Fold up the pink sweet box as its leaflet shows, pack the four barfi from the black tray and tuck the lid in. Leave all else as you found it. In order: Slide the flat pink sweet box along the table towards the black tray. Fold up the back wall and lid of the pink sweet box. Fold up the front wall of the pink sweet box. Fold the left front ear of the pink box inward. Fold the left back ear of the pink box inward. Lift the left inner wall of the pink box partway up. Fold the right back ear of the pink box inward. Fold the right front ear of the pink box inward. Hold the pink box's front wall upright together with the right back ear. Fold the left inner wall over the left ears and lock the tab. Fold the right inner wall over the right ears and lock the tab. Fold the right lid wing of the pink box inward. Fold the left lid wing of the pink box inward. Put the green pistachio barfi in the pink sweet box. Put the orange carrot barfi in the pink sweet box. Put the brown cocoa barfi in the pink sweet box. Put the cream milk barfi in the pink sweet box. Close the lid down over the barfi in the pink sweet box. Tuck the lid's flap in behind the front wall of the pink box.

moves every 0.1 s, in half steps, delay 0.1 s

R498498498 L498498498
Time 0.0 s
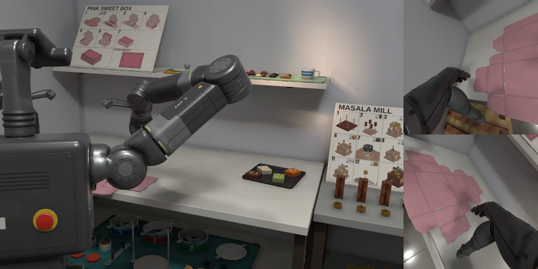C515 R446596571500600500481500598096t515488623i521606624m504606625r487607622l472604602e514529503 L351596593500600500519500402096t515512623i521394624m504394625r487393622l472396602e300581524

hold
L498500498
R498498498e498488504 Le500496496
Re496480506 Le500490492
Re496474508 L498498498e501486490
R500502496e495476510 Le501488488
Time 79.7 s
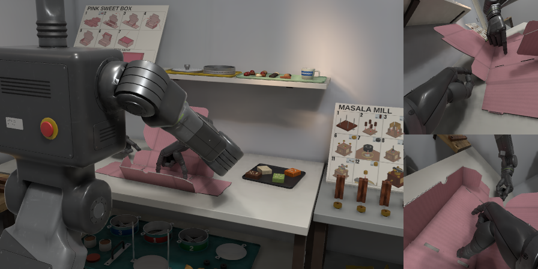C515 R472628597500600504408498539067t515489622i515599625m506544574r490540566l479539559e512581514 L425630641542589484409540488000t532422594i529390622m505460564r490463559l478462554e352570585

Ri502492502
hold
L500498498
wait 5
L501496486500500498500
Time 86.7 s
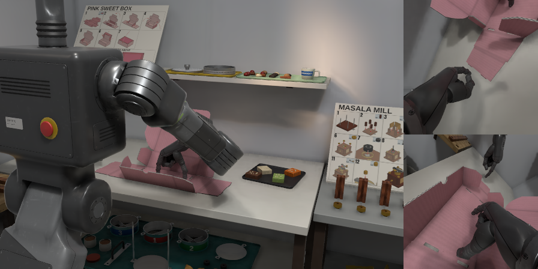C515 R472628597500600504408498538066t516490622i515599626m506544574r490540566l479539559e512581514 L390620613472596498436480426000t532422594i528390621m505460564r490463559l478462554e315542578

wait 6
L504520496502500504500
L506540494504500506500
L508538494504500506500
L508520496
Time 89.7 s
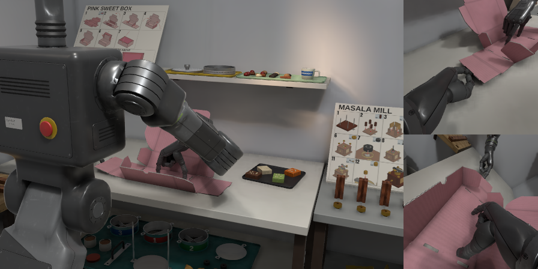C515 R472628597500600504408498538066t517490622i516598626m506544574r490540566l479539559e512581513 L393630612535588467430501428000t532422594i532392622m505460564r490463559l478462554e307549569

Ri501494501 L516480495518506473500i501500499
Ri501495501 L516476499521516475500
Ri501496501 L520470503523522479500i499499500e499540480
Ri501496501 L524464503521528483500i498500500e507538488
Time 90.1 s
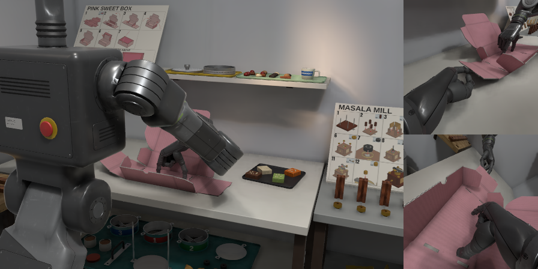C515 R472628597500600504408498538066t517491622i516598626m506544574r490540566l479539559e512581514 L396626611550583474430521432000t532422594i534391621m505460564r490463559l478462554e304555563

L528464504521530487500e514536497
Ri501497500 L532466504521532491500i500499500
L538470502520530493500i499498500
L542470502520530495500i499499500
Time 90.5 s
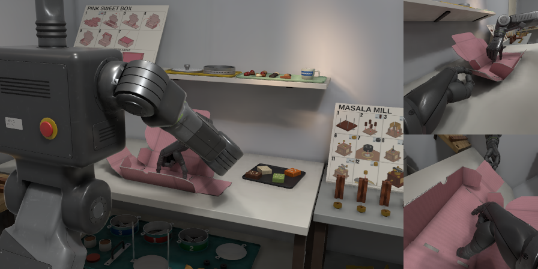C515 R472628596500600504408498538066t516491622i515598626m506544574r490540566l479539559e512581514 L401619612553581476421537451000t532422594i531392621m505460564r490463559l478462554e306562563

L542476500520530497500i498499500
L542482500522530499500
Ri501495502 L542488500522530503500i500498499
L544488502522530507500
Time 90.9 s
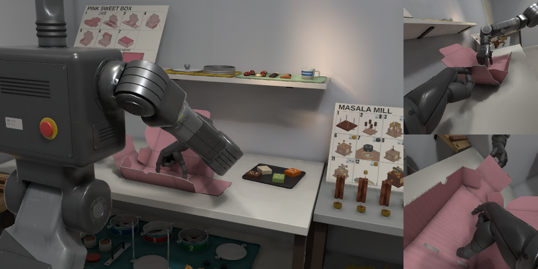C515 R472628596500600504408498538066t516491622i515599625m506544574r490540566l479539559e512581514 L409614612551583477414545475000t532422594i529391622m505460564r490463559l478462554e313565567

Ri501494502 L544494500523528511500
L546500499523526515500i500498500
L538506498519520515500
Ri501496501 L526504499513514513500
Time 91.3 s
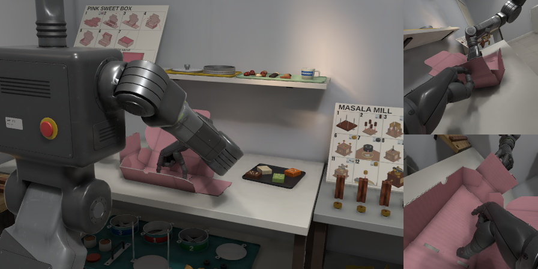C515 R472628596500600504408498538065t516491622i515598626m506544574r490540566l479539559e512581514 L418613612540590482409541500000t532422594i529390621m505460564r490463559l478462554e321566574

L508500502506508506500i500498499
Ri501497500 L487494509502506500500i501497499
Ri501498500 L452488527502510494500i501498499e490490499
L421486546504514492500i501498499e488486499
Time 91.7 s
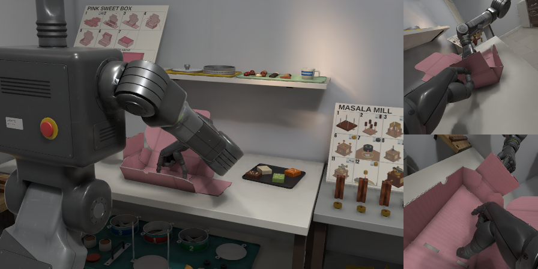C515 R472628597500600504408498538066t517491622i515598626m506544574r490540566l479539559e512581514 L419614613535592484407536509000t532422594i529388621m505460564r490463559l478462554e324565576

L409494553506516496500
R502518494 L415504547506514502500i500499499
R502508494 L442492535510514509500i500503501
R502494494 L467466524511512515500
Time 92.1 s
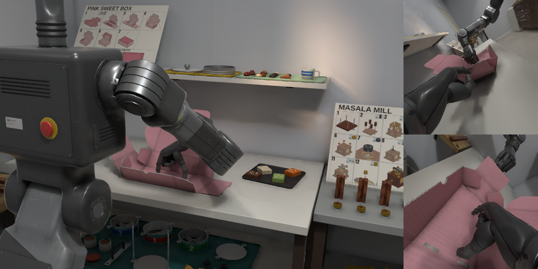C515 R472628596500600504408498538066t517491622i515599625m506544574r490540566l479539559e512581514 L403613623536592484410538520000t532422594i529387620m505460564r490463559l478462554e323563576

R502478494i502496501 L487426513515512521500
R502466494t498497501i502496501 L496402506517510523500
R500472496t497496501i500505499 L498422500513506517500
Ri498509498 Le498478508
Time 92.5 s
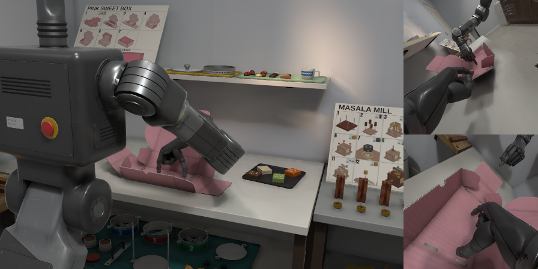C515 R472625596501600503408500538064t518491623i517595626m506544574r490540566l479539559e513580514 L398601627523597491408525531000t532422594i529390622m505460564r490463559l478462554e322556579

Ri498509498 L500496498
R500498498
hold
hold
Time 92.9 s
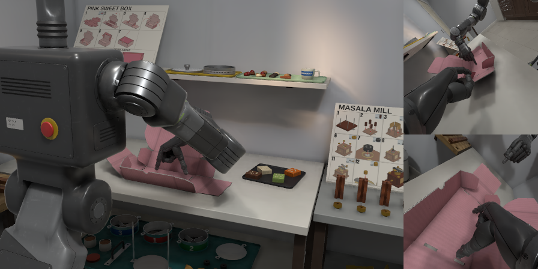C515 R472623596502600503408501538071t516488623i515605624m506544574r490540566l479539559e514580514 L397597627520598493408521532000t532422594i529390622m505460564r490463559l478462554e321553580

hold
hold
R502498496 L502498494
hold
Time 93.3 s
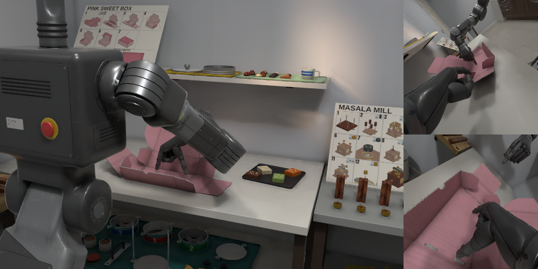C515 R472623596502600503408501538071t516488623i515605624m506544574r490540566l479539559e514580514 L397597627520598493408521532000t532422594i529390622m505460564r490463559l478462554e322553580

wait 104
Li499500500
Lt500506508i497501500
Lt497530526i493502502m501499503r500499501
Lt491558531i492503502m501499505r500499503l501500502
Lt487569522i492504502m501497508
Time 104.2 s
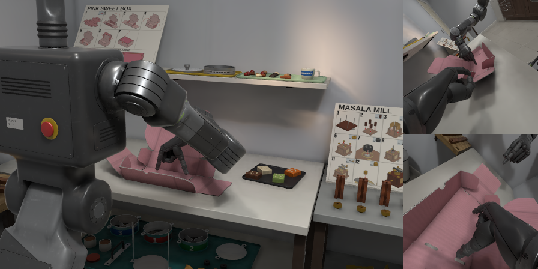C515 R472623596502600503408501538071t516488623i515605624m506544574r490540566l479539559e514580514 L398597627520598493408521532000t532431605i526390622m505460565r490463559l478462554e321553580

Lt486559505i493503501m500498506r500498505l501499504
Lt490537496m500498505
Lt495519496i497501500
hold
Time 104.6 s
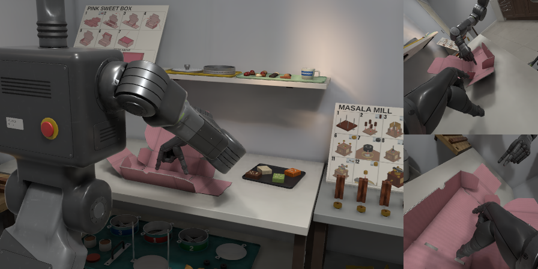C515 R472623596502600503408501538071t516488623i515605624m506544574r490540566l479539559e514580514 L398597627520598493408521532064t517505625i516394624m506457573r490461565l479462558e321553580

Lr500499501l500500501
hold
Lr500500501
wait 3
R502454498t500506501i500498500 L525486479504504502500
R502414498t500512501i500493501 L552478461506508504500
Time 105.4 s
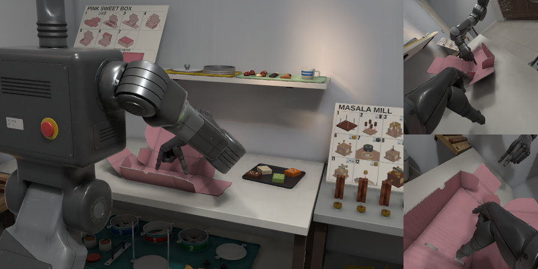C515 R472623596502600503408501538071t516488623i515605624m506544574r490540566l479539559e514580514 L398597627520598493408521532071t515513623i515396624m506457574r490460566l479461560e321553580

R502402498t500516501i500489501 L569474450506508504500
R504424494t500513500i500491499 L569480450506506504500
R515450491500504502500t499513500i500494499 L571484452506504504500
R531476484500506506500t499514500i500493499 L571488454504504504500
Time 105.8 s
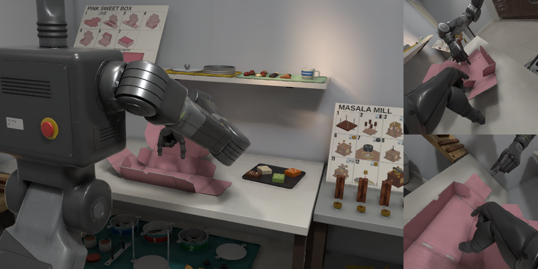C515 R473607596502600503408501538049t516504624i515591626m506544574r490540566l479539559e517574516 L409593619517599496409517537071t515513623i515396624m506457574r490460566l479461560e324553581

R564492470499512514500t500514500i500489500 L573492456504504506500e537496520
R595494457499518522500i500488500 L576494458504504506500
R611496450501522524500t500502500i500488500 L582496459506502508500
R605500452503524524500t500501500i500495500 L587502457506500508500
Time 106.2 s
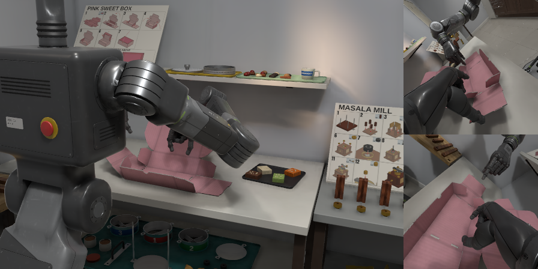C515 R484603591494600503411493546028t515519624i515580625m506544574r490540566l479539559e524574507 L424592610512599498409512540071t515513623i515396624m506457574r490460566l479461560e331553585

R596502467505526524500t500497500i500499500 L589508457505500510500
R587504489507528522500t501508499i501491499m500500499r500500499l500500499 L589514457505500510500
R587512513507528522500t500501500i500498500m500500501r499500500l501500500 L582522463505500510500e577502518
R590518531509530523500t500508499i500492499m500500499 L570532468504500508500e565504512
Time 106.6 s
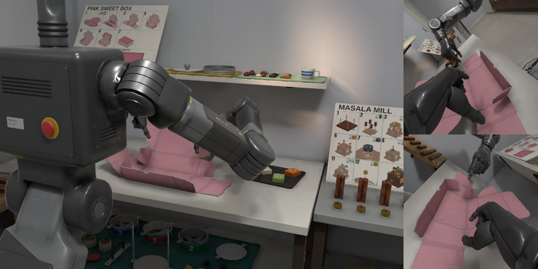C515 R504604584478597509424477560023t515520624i516573625m506544574r490540566l478539559e530577493 L442594602505600501409504541071t515513623i515396624m506457574r490460566l479461560e346554590

R590522543509530521500t499498500i499503500m500500501r500500501l500500501 L551556477
R581526547507528518500 L535582482
R562528544505522514500 L517596489502500500500
R536534534502514508500 L506594494
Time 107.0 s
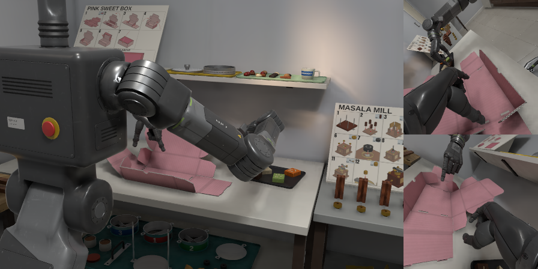C515 R522608592466592520442463572020t515523624i515571625m506544574r490540566l478539560e528577496 L453605597501600503409499541071t515513623i515396624m506457574r490460566l479461560e357558591

R504546530498506502500 L500582498
R478558527492502500500 L498574498
R465552522490500497500 L496556498
R469536516492498498500 L496542498e506514494
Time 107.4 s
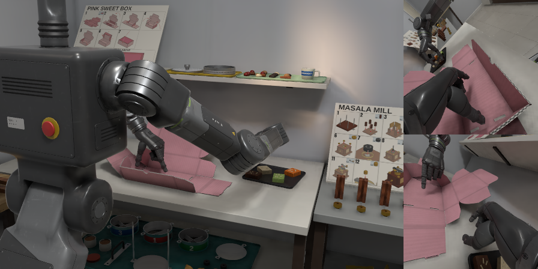C515 R525618599463591521449461577022t515521624i515573625m506544575r490540566l478539560e523577505 L455623596501600504409499541071t515513623i515396624m506457574r490460566l479461560e359566588

R481518509 L498528500
L500520500
hold
Li500498499
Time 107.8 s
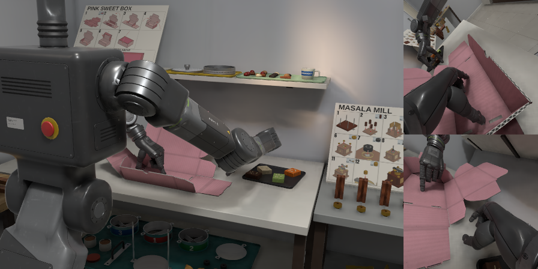C515 R521624601463592517447465577022t515521624i515573625m506544575r490540566l478539560e520577509 L455629596502600504409500541072t516514623i515396624m506457574r490460566l479461560e360568587

L496516500t499498501
Lt499497501i500497499
Li500496499
Lt499496501i500496498
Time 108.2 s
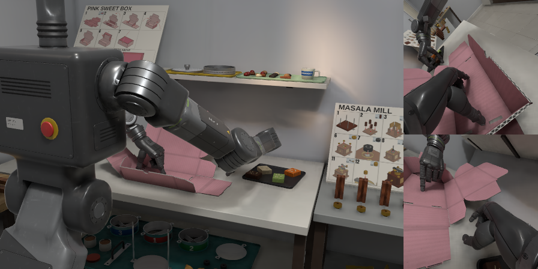C515 R521624601464592517447465577022t515521624i515573625m506544575r490540566l478539560e520577509 L455629596502600504409501541072t515514622i515396624m506457574r490460566l479461560e360568586

hold
R498498502 Li500496499
Lt499496501
Li500496498
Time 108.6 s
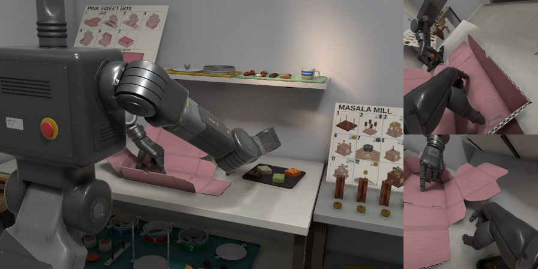C515 R520624602464592517448465577022t515521624i515573625m506544575r490540566l478539560e520577509 L455629596502600504409500541072t515513622i515395624m506457574r490460566l479461560e360568586

hold
Lt499496501i500497499
hold
Lt499495501i500499500
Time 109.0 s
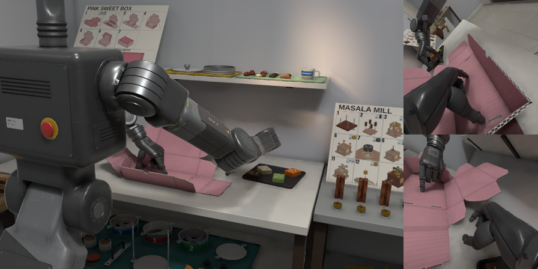C515 R520623602464592517447465577022t515521624i515573625m506544575r490540566l478539560e520577509 L455629596501600504409500541074t515513622i515392623m506457574r490460566l479461560e360568587

hold
Li501500500
R500500500 Lt498494501i500501500
hold
Lt498495501i500502501
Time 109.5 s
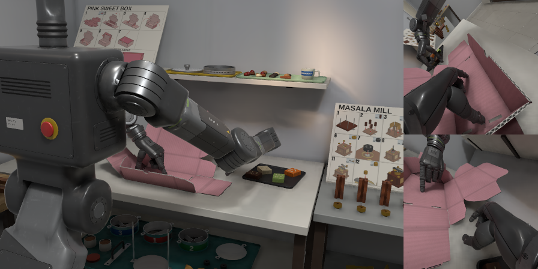C515 R520624602464592517447465577022t515521624i515573625m506544575r490540566l478539560e520577509 L455629596501600504409499541074t516513622i515392622m506457574r490460566l479461560e360568587

Li500503502
L498514498498500500500i500504502
Li500505502
hold
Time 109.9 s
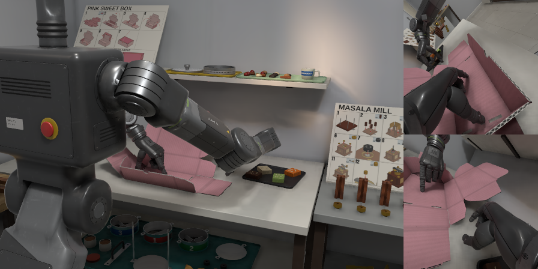C515 R520624602464592517447465577022t515521624i515573625m506544575r490540566l478539560e520577509 L455629596501600504409499541073t515513622i515392623m506457574r490460566l479461560e360568587

Li500505501
hold
hold
Li501506502
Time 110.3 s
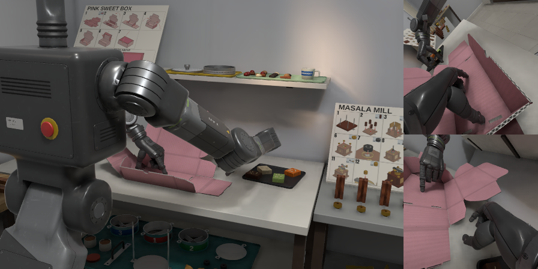C515 R521624602464592517447465577022t515521624i515573625m506544575r490540566l478539560e520577509 L455629596501600504409500541073t515513622i515392622m506457574r490460566l479461560e360568587

hold
Li501509503
Li500511503
Lt497495501i500512504
Li500514504
Li501515504
Li501515504
Lt498494501
R494500502
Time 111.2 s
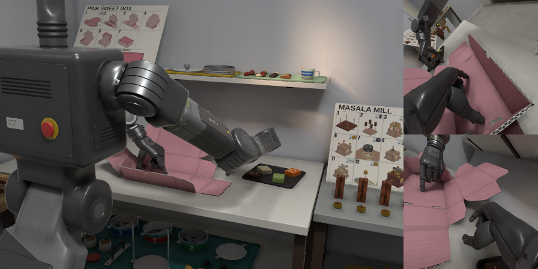C515 R521624602464592517448465577022t515521624i515573625m506544575r490540566l478539560e520577509 L455629596502600503409501541072t515513622i515395624m506457574r490460566l479461560e360568586

R474502507
R456506507502500502500e495516486
R456502496
R471492480500502504500
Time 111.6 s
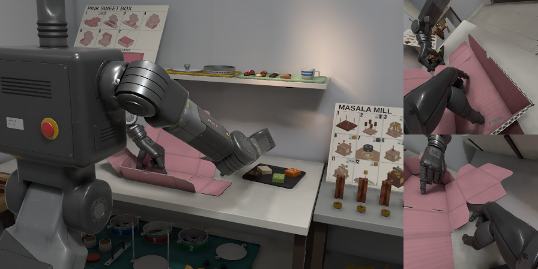C515 R515625603463591518448464577022t515521624i515573625m506544575r490540566l478539560e519579508 L455629596502600503409501540071t514512622i515396624m506457574r490460566l479461560e360568587

R478478465498506504500
R477470455498512506500 Lt499495501
R461470454498524504500i500499500
R446476461498532500500
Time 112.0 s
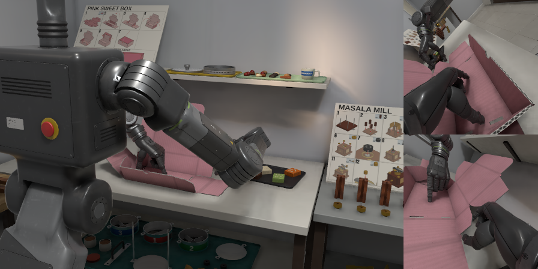C515 R510620595462590519454464581022t515521624i515573625m506544575r490540566l478539560e522583497 L455629596502600503409500541071t515512622i515396624m506457574r490460566l479461560e360568587

R435482472496536496500
R433484486494534494500
R434490498495532490500
R439496509497532486500 Lt500496501
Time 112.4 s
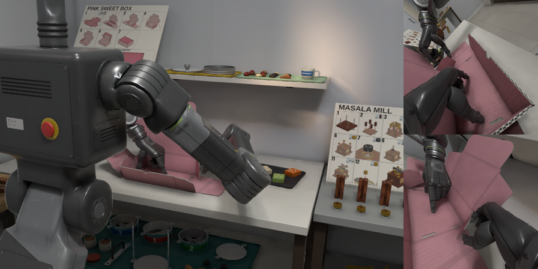C515 R499618590471593524474468591021t515521624i515571625m506543575r490540566l478539560e525586482 L455629596502600503409501541070t514512623i515396624m506457574r490460566l479461560e360568587

R443502513499532482500i501502501
R447506515499532480500
R457508520497532480500
R465510524493534484500 Lt501496501
